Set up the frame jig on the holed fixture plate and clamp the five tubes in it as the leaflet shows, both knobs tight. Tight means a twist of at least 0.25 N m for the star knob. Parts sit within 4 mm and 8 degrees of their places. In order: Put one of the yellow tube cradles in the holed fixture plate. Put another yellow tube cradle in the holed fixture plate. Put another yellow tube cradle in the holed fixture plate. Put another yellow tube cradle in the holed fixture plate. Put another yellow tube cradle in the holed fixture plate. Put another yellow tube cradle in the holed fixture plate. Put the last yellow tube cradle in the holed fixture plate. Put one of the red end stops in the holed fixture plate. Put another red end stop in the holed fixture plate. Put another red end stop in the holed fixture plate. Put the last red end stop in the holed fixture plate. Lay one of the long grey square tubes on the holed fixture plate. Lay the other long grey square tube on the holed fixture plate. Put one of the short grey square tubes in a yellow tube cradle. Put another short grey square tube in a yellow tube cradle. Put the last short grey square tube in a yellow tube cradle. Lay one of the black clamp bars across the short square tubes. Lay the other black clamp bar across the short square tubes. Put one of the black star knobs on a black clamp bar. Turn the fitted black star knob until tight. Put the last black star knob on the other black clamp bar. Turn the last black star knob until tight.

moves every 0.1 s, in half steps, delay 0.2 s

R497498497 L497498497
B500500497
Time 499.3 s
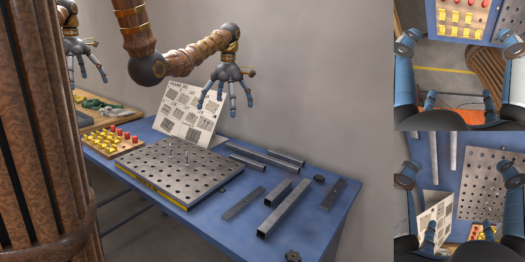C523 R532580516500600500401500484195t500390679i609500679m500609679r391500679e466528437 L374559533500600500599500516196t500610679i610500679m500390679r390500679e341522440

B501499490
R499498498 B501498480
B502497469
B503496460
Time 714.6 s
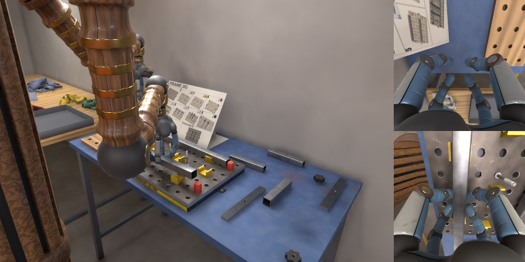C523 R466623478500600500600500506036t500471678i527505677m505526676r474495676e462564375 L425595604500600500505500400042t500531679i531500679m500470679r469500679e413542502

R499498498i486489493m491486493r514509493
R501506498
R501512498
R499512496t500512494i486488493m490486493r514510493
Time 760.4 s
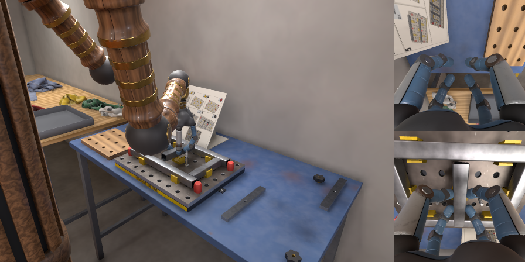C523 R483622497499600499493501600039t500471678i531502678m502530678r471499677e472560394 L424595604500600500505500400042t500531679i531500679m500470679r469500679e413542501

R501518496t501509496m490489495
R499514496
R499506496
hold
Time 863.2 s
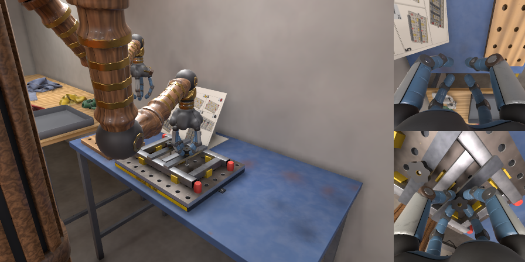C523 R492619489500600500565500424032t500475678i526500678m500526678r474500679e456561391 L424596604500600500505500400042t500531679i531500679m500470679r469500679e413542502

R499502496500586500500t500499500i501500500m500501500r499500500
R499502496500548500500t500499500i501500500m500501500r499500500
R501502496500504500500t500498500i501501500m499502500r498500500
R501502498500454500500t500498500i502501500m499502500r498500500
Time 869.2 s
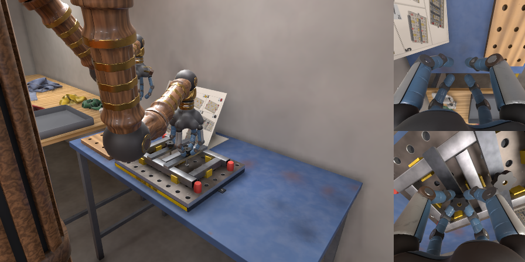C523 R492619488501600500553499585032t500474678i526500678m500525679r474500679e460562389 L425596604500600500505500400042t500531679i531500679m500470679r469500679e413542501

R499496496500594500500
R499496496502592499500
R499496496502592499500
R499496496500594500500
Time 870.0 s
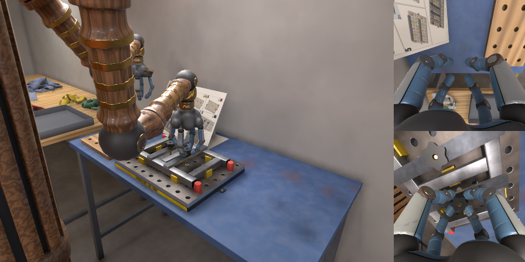C523 R492619488500600500590500457032t500474678i526500678m500525679r475500679e457561390 L425596604500600500505500400042t500531679i531500679m500470679r469500679e413542501

R499496498500596500500t500513494i480501490m499478487r520499489
R499496498502596499500t500506497i490500495m500488494r511499495e480496511
R499496498502596499500t500500499i500499500m501500500r501500500
R499496496500582500500t500499500i501500500m500501500r499500500
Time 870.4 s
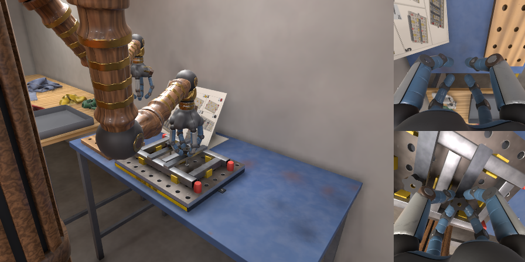C523 R492619488500600500538500408032t500474678i526500678m500525679r475500679e455561391 L425596604500600500505500400042t500531679i531500679m500470679r469500679e413542501

R499496498500542500500t500499500i501500500m500501500r499500500
R501498498500492500500t500498499i501501499m499501499r498500499
R501498496500444500500t500497499i502500499m499502499r497500499
R501498496500412500500t500496500i505500499m499507499r494500499
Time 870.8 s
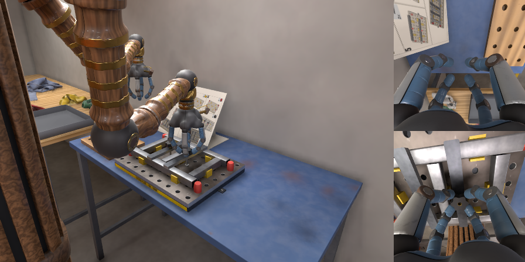C523 R492619489500600500494500400036t500472679i529500679m501528680r473500679e452561392 L424596604500600500505500400042t500531679i531500679m500470679r469500679e413542501

R501498496500402500500t500497501i504500500r495500500
R499500496500402500500t500498501m500504500
R499500498500406500500i501500501
R499500498500408500500t500499500m500499500
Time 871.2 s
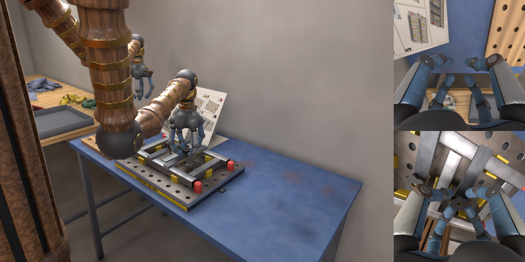C523 R492619488500600500557500418046t500468678i533500678m500534679r468500678e455561391 L425595604500600500505500400042t500531679i531500679m500470679r469500679e413542501

R499498496500406500500e501500504
R501498496500406500500
R499498498501408502500
R501498498501408502500
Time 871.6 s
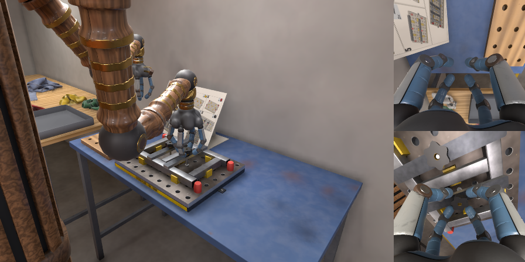C523 R492619488501600500599499486047t500467679i533500679m500534679r467500678e458562390 L424596604500600500505500400042t500531679i531500679m500470679r469500679e413542501

R501498498500408500500
R499500496500408500500
R499500496500408500500
R501498498500408500500
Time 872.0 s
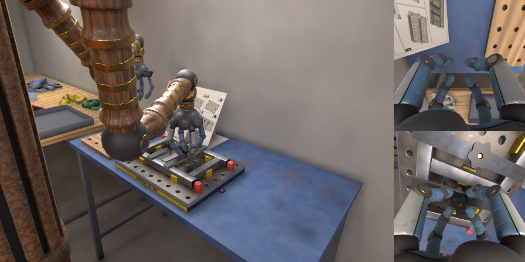C523 R492619488500600500588500547047t500467679i533500679m500533679r467500678e459562390 L425595604500600500505500400042t500531679i531500679m500470679r469500679e413542501

R499498498500408500500
R499500496500408500500e497498505
R501500496500406500500
R499498498500406500500
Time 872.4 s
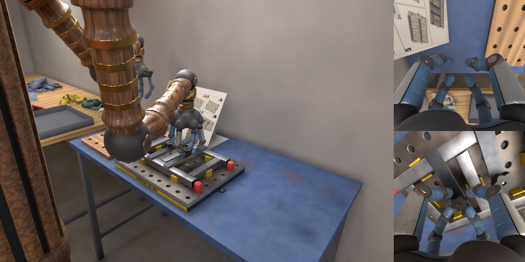C523 R492619488500600500536500593047t500467679i533500679m500533679r467500678e461562389 L425595604500600500505500400042t500531679i531500679m500470679r469500679e413542501

R501498498500408500500
R499498496500408500500
R499498496500408500500
R501498498500408500500
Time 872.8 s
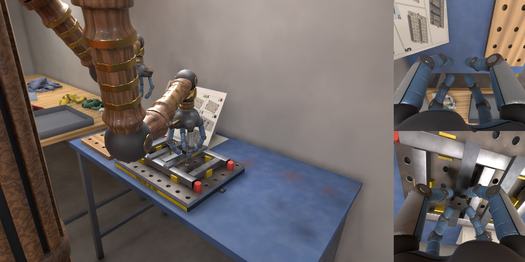C523 R492619488500600500456500590047t500467679i533500679m500533679r467500678e461562389 L425596604500600500505500400042t500531679i531500679m500470679r469500679e413542501

R499500498500408500500
R499500496500408500500
R499498496502408499500
R499498498502408499500
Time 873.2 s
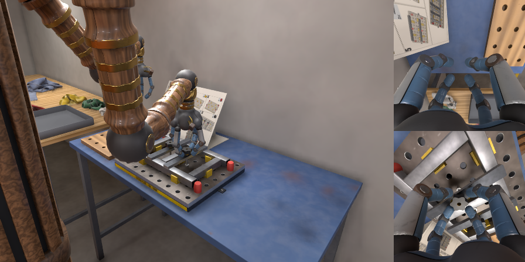C523 R492619488500600500408500539047t500467679i533500679m500533679r467500678e462562389 L425596604500600500505500400042t500531679i531500679m500470679r469500679e413542501

R501498498500406500500
R501498498500406500500e496498507
R499498498500408500500t500501500i498500500m500499500
R497498497500408500500t500504500i495500500m500495500r504500500
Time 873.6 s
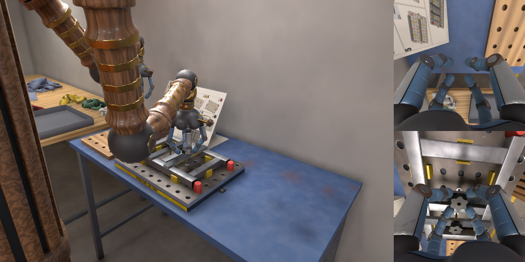C523 R492619488500600500403500476047t500467679i533500679m500533679r467500678e463562389 L425595604500600500505500400042t500531679i531500679m500470679r469500679e413542501

R501498496502408499500t500504500i494500500
R501498496502426499500t500504500i494500500m500495500r504500500
R501500498499464498500t500504500i494500500m500495500r504500500
R499500498t500505500i494500499m500495500r504500500
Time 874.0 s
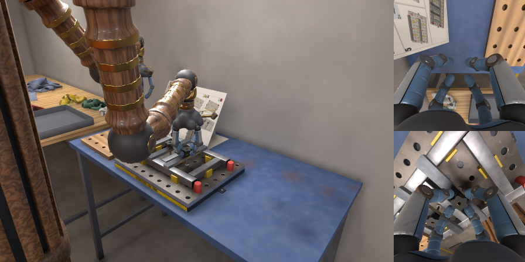C523 R492619488500600500441500419039t500471679i529500679m500529679r470500679e463562388 L424596604500600500505500400042t500531679i531500679m500470679r469500679e413542501

R499498498500500500500t500499500i499499499m500495500r505500500
Rt500503498i494499497m500495497r504500498
Rt500508495i486499493m500488493r511500494
R499500498502518499500t500511495i482500492m500485492r513500493
R499498498502556499500m500486493
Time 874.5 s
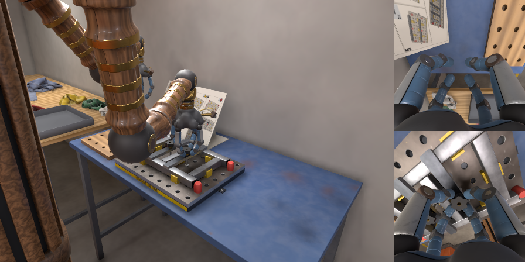C523 R492619488500600500449500414035t500472679i527500680m500526680r473500679e463562388 L425596604500600500505500400042t500531679i531500679m500470679r469500679e413542501

R499498498501584502500i484500492
R499498498501592502500i483500491m499485492r514499493
R499498498500594500500t500512495i480500490m499482491r517499492
R499498498500594500500t500513493i478500488m500480489r519499490
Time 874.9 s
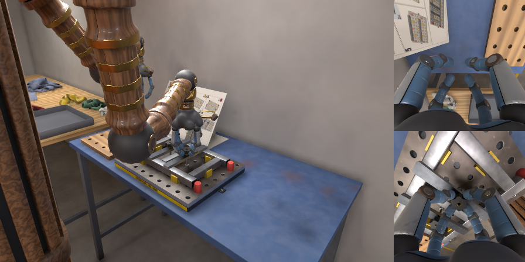C523 R492619488500600500421500439032t500473678i526500679m500525678r474501678e463562388 L425595604500600500505500400042t500531679i531500679m500470679r469500679e413542501

R499496498502592499500e490498509
R499496498502592499500m500481490
R499496498500594500500t500513494
R501496498501594502500
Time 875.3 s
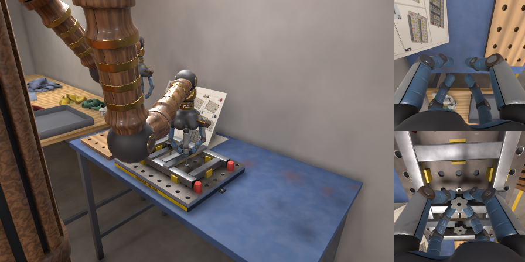C523 R492619488501600500401500515032t500474678i525500679m500525678r474500678e462562388 L425596604500600500505500400042t500531679i531500679m500470679r469500679e413542501

R501496498500592500500
R501496496500592500500
R501496496502594499500
R501496496502594499500
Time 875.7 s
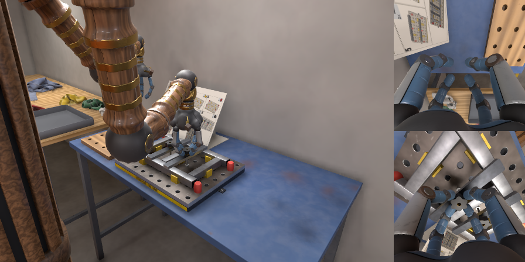C523 R492619488500600500436501577032t500474678i525500679m500525678r474500678e461562389 L425595604500600500505500400042t500531679i531500679m500470679r469500679e413542501

R501496496500592500500
R501496496500592500500
R499496496502594499500e490498509
R499496496502594499500
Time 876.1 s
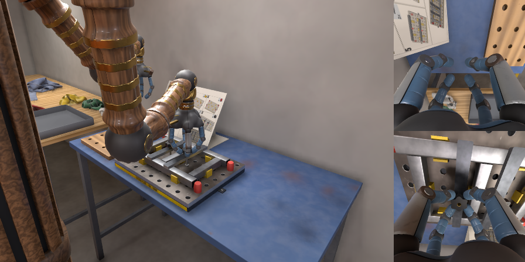C523 R492619488500600500494500600032t500474678i525501679m500525678r474501678e461562389 L425596604500600500505500400042t500531679i531500679m500470679r469500679e413542501

R499496496500592500500
R501496496501592502500
R499496496502592499500
R499496496502592499500
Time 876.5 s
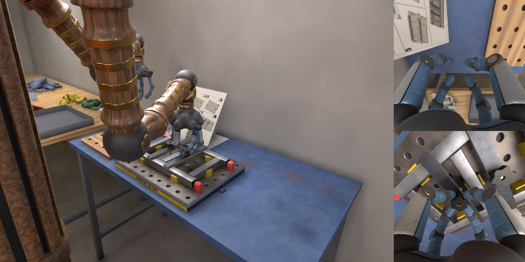C523 R492619489500600500562500578032t500474678i525501679m500526678r474501678e460562390 L425595604500600500505500400042t500531679i531500679m500470679r469500679e413542501

R499496496500594500500
R499496496500594500500e485498512
R499496496500592500500
R499496496500592500500
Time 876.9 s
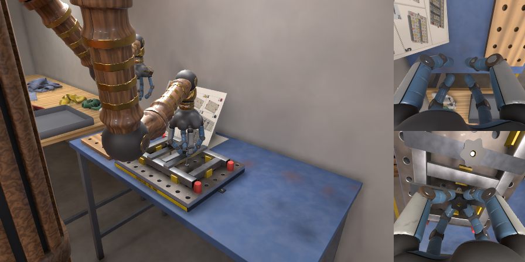C523 R492619489500600500600500508032t500474678i525501679m500525678r474501678e458562390 L425595604500600500505500400042t500531679i531500679m500470679r469500679e413542501

R499496496500592500500
R499496496502594499500
R499496496502594499500
R499496496500596500500t500512494i480500490r518498491e481496513
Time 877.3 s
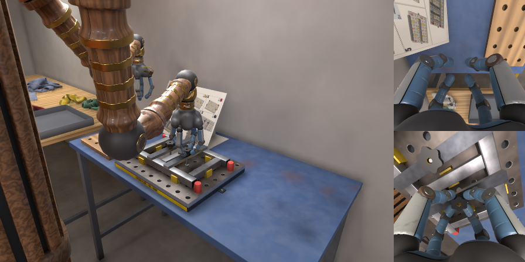C523 R492619489500600500580500441032t500474678i525501679m500526678r474501678e457561390 L425596604500600500505500400042t500531679i531500679m500470679r469500679e413542501

R497496497500598500500t500506497i490500496m500491496r509499496
R497496497500598500500t500500499i500501500m500501500r500501500
R499496496500576500500t500499500i501500500r499500500
R499496496500534500500t500499500i501500499m500501500r498500500
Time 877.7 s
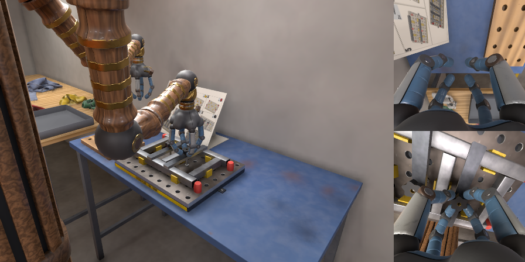C523 R492619488500600500527500404032t500474678i526501679m500526679r474500678e455561391 L425595604500600500505500400042t500531679i531500679m500470679r469500679e413542501

R499498496500488500500t500498500i501500499m499501500r498499500
R499498496500440500500t500497500i502500499m499503500r497500500
R501498498500410500500t500495500i506500499m500505499r496500500
R501498498500404500500t500497500
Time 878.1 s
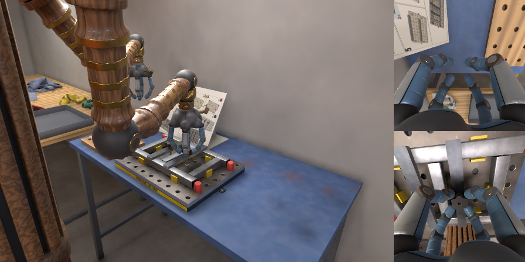C523 R492619488500600500499500400037t500472679i529500679m500528679r472501679e454561391 L424595604500600500505500400042t500531679i531500679m500470679r469500679e413542501

R499500496500404500500t500498500m500503500r497499500e503498505
R501500496500404500500i501500500
R501498498500406500500
R501498498500408500500
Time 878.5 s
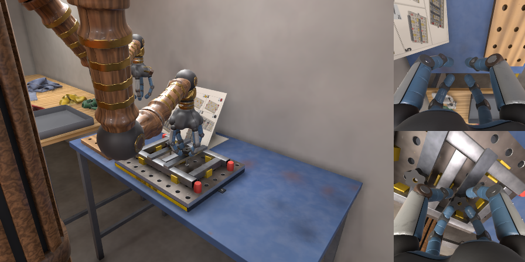C523 R492619488500600500565500424045t500467679i534500678m500532678r468501679e456561391 L425596604500600500505500400042t500531679i531500679m500470679r469500679e413542501

R499500496500408500500
R499500496500408500500
R501498498500408500500
R501498498500406500500
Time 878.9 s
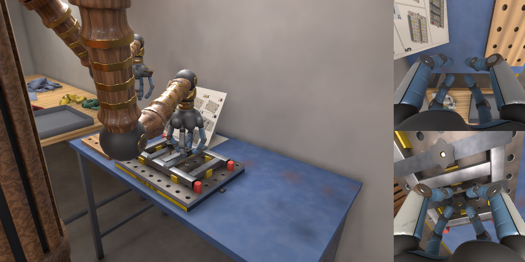C523 R492619488500600500599500487046t500467679i534500678m500533679r467500679e458562390 L425596604500600500505500400042t500531679i531500679m500470679r469500679e413542501

R499498498500406500500
R499498498500408500500
R499498496500408500500
R499500496500408500500e496498507
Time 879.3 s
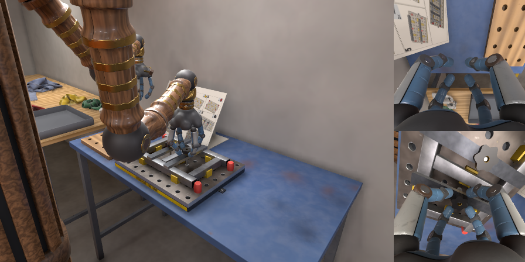C523 R492619488501600500583499556046t500467679i534500678m500533679r467500679e460562389 L425596604500600500505500400042t500531679i531500679m500470679r469500679e413542501

R501500496500408500500
R499498498500408500500
R501498498500408500500
R499500496500408500500
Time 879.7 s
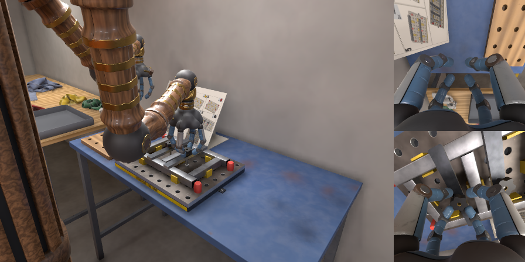C523 R492619488500600501525499597046t500467679i534500678m500533679r467500679e460562389 L425595604500600500505500400042t500531679i531500679m500470679r469500679e413542501

R501500496499408498500
R501498498499408498500
R499498498500406500500
R499498498500406500500
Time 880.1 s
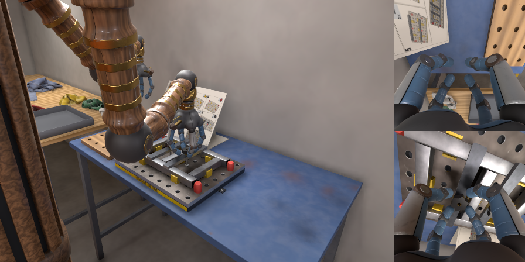C523 R492619488500600500455500589046t500467679i534500678m500533679r467500679e462562389 L425596604500600500505500400042t500531679i531500679m500470679r469500679e413542501

R499498496500408500500
R499498496500408500500
R499498498500408500500
R499498498500408500500
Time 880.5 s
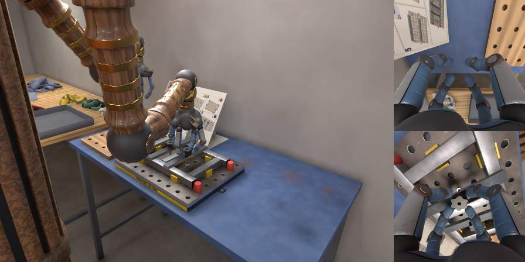C523 R492619488500600500407500537046t500467679i534500678m500533679r467500679e463562389 L425596604500600500505500400042t500531679i531500679m500470679r469500679e413542501

R499498498500408500500
R501500496500408500500t500501500m500499500r501500500e497500505
R501498496502408499500t500504500i496500500m500495500r504500500
R499498498502406499500
